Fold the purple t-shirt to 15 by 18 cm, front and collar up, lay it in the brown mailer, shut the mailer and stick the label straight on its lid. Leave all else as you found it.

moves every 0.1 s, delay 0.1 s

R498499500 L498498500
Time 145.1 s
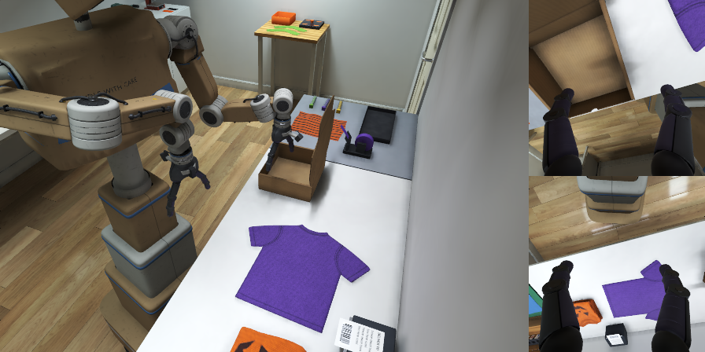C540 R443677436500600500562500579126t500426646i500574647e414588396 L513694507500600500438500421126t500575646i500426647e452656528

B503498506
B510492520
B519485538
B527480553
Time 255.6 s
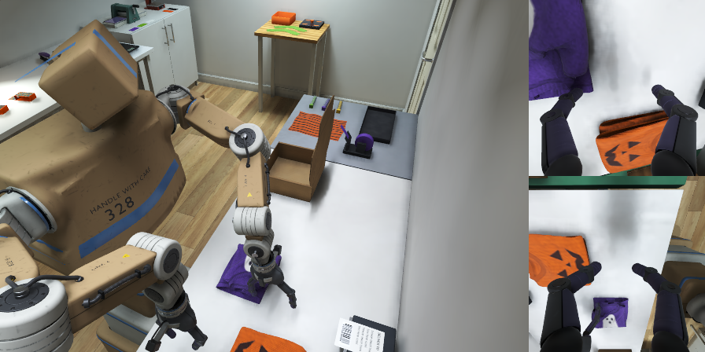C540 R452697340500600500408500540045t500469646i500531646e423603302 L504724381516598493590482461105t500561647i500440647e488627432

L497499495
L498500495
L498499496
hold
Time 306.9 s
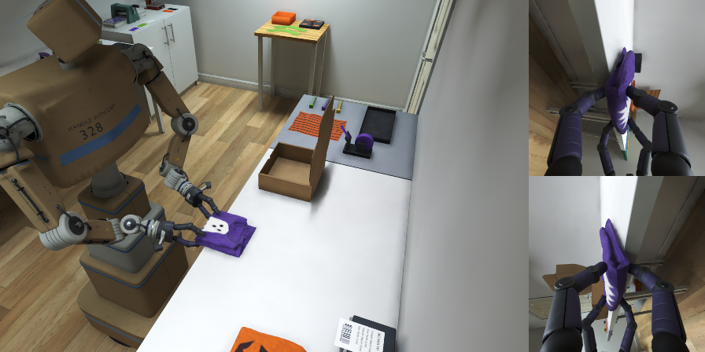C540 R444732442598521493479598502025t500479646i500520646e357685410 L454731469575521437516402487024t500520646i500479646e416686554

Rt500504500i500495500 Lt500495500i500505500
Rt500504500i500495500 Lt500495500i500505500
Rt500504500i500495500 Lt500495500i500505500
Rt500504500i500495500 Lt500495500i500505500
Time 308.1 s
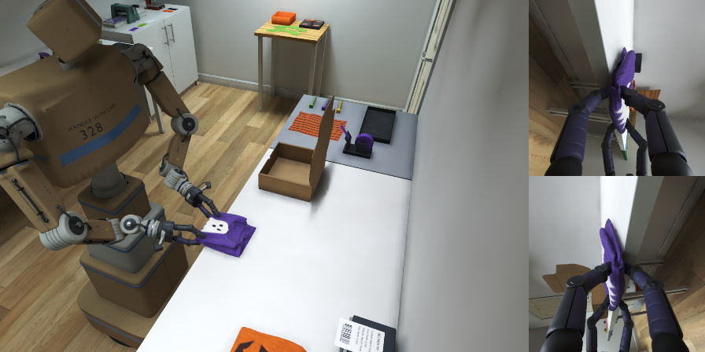C540 R444732442598521493479598502005t500489648i500511649e357685410 L454731469575521437516402487004t500508647i500487648e416686554

Rt500527484i500460474
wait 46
R500494500500500501500 L500494500500500501500
R501489500501500503500 L501489499501500503500
R501486499502500505500 L503486499502500504500
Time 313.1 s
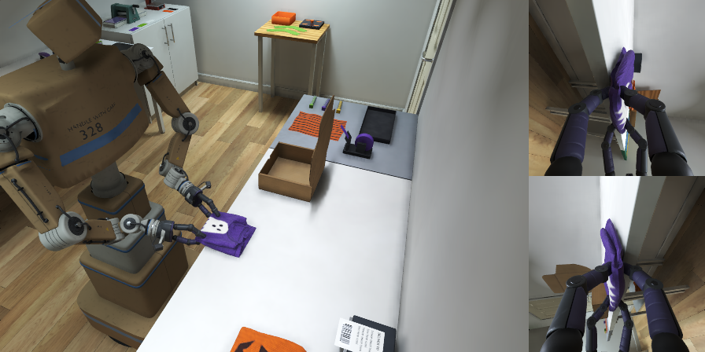C540 R444730442597522493478598502003t500490647i500510648e357684409 L454730469574522437517402487003t500508647i500488648e417685554

R501485499502500505500 L503485499502500505500
R501484500502499505500t500526485 L502485499503500505500
R502483500502499506500 L502483499503500505500
R502483499503500506500 L502482499502500506500
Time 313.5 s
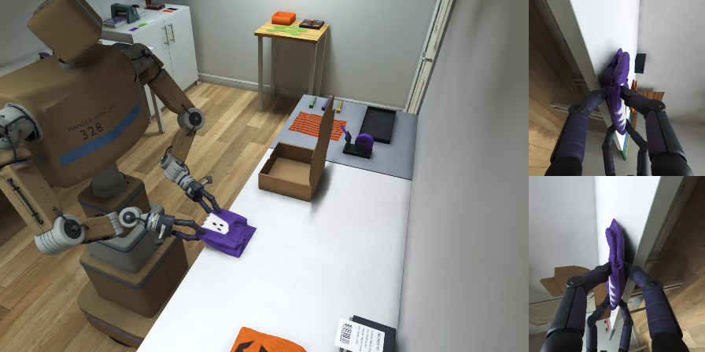C540 R445725442595530494471595505003t500490647i500510648e359680403 L456725469572530438524405483003t500508647i500488648e423682557

R502484499503500507500 L502484499503500507500
R503483499503500508500 L503483499503500508500
R504483499503500508500 L504483499503500508500
R504484499504500508500 L503484498503501508500
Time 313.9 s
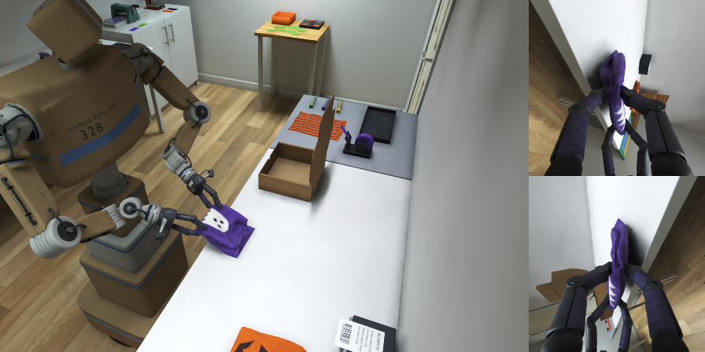C540 R446719442591540495460591509003t500491647i500510648e362675396 L457719468569540439535409479003t500508647i500488648e429677560

R503485499504500508500 L503485499503501508500
R503485499503500508500 L502485498503500509500
R503485500503499508500 L502485498504500509500
R502485501504499509500 L502485498504500508500
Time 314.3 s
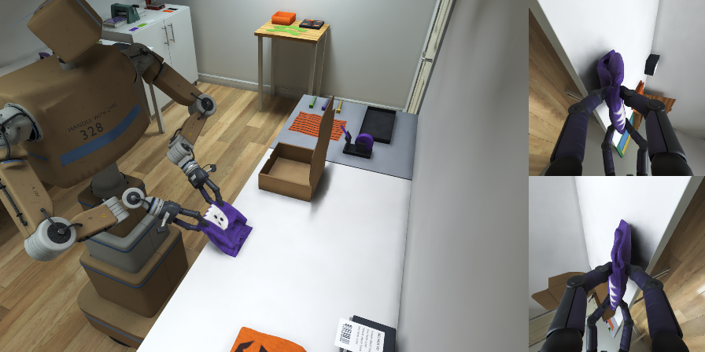C540 R448713441586550497450586513003t500491646i500510648e363669390 L459713467563551441545414475003t500507647i500488648e434672563

R502486499504500509500 L502486499503501508500
R501488500503499508500 L501487499503501508500
R501489499502499507500 L501488500503500507500
R501490500502499507500 L501489499503500506500
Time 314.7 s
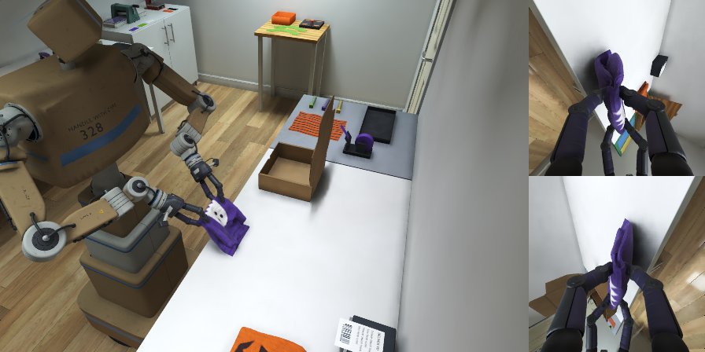C540 R449708441580560501441579517003t500491646i500510649e360669388 L460708466557560444555421471003t500507647i500488648e433673567

R501491499503500507500 L501491499503501507500e478521485
R501492499503500507500e506514522 L501492500503501507500e476520479
R501493498502500506500e509510523 L502493501503500506500e476518475
R501493499501500506500e511507523 L502493501503500505500
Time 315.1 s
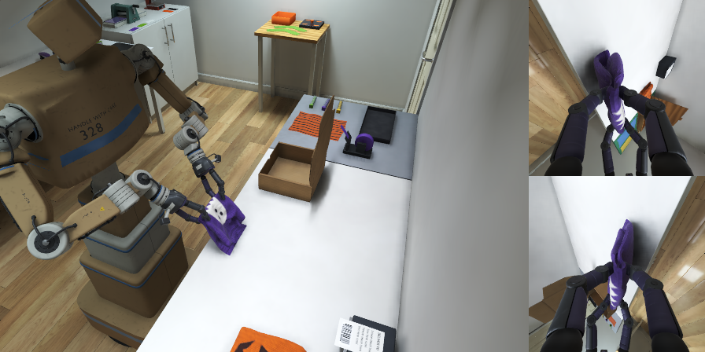C540 R450705440574567503434572521003t500491646i500510649e359676395 L461705466550567446562428468003t500507647i500488648e425681562

R500495500501500505500e511505520 L501495501503500504500
Rt500525486
R499498500
hold
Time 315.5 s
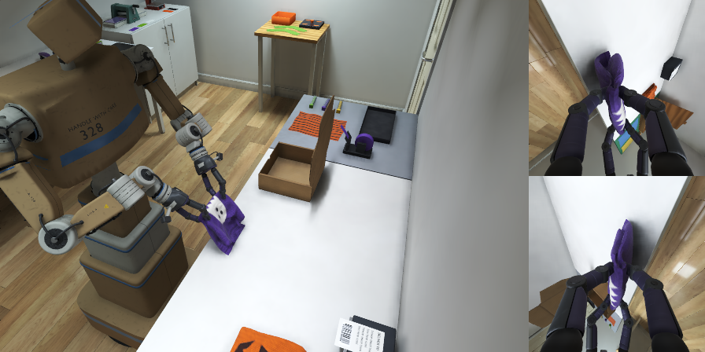C540 R450704440570571504430568522003t500491646i500511649e362678402 L461704466547571448565432466003t500507646i500487648e417685553

hold
hold
R499497501 L499497501
R499493501e504490496 L499493501e506491500
R499487501e505479491 L499486500e512481502
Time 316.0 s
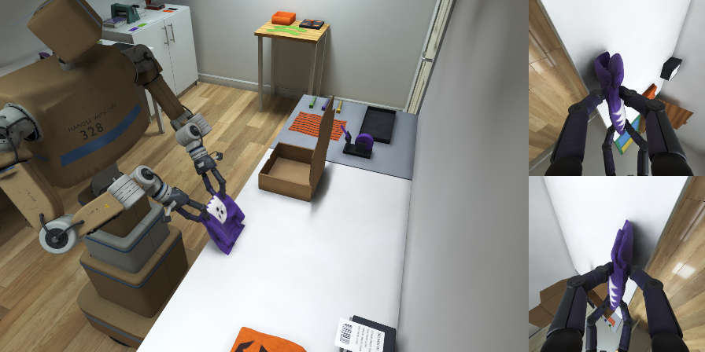C540 R450703440570571504430568521003t500491646i500511649e363678402 L461703466547571448565432466003t500507646i500487648e416685553

R499480500e506471490 L500479500e514472502
R499474500e508468493 L499474501e510471498
R499471500e509468496 L499471501e508472495
R499473500e506470496 L499473500e508471497
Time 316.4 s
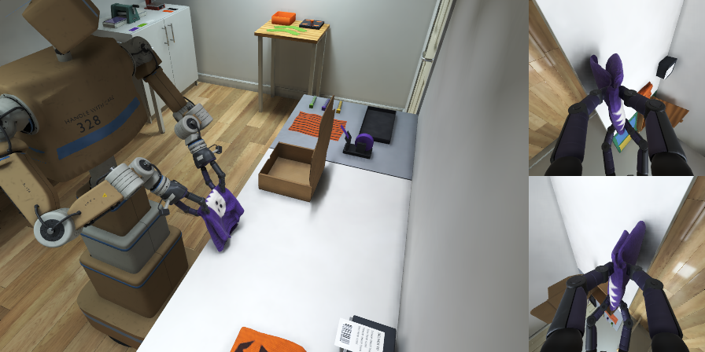C540 R450695440570571504430568522003t500491646i500511649e365668399 L461694466547571448565432466003t500507646i500487648e421676553

R499477500e503472495 L499477500e510471502
R499478501e502472495 L499479501e510471504
R498476501e504472496 L499476501e509471501
R498476501e503473497 L499476501e508472501
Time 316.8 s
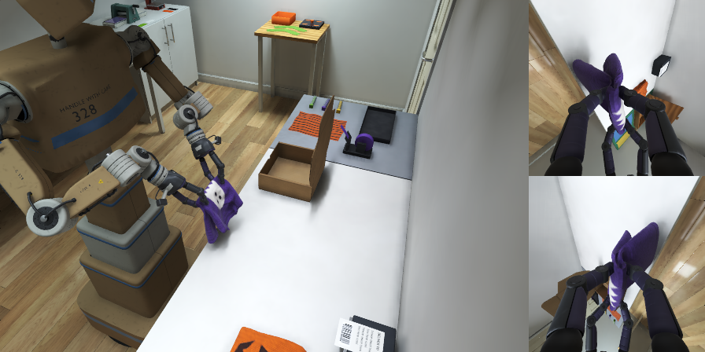C540 R451685440570571504430568522003t500491646i500511649e367656397 L461685466547571448565432466003t500507646i500487648e424664553

R499477500e502473496 L499477501e509472503
R499478500e502473496 L499478501e509471503
R499478500e502473496 L499478501e509471503
R499478501e502473496 L499478501e510470503
